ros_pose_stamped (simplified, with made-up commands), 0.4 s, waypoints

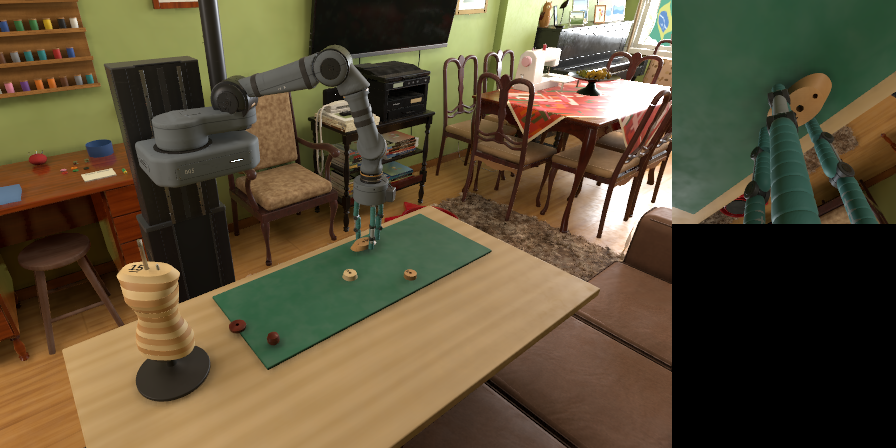R 351 425 828, 0 0 -100, 3 -100 0, 53. Base. Camera 1221 -324 1526, -71 51 -49, 58 81 -1
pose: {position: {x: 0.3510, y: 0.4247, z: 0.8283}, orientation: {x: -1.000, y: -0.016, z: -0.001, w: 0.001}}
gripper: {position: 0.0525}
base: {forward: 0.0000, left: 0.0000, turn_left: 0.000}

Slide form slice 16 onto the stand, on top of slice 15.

pose: {position: {x: 0.3509, y: 0.4246, z: 0.8658}, orientation: {x: -1.000, y: -0.016, z: -0.001, w: 0.000}}
gripper: {position: 0.0437}
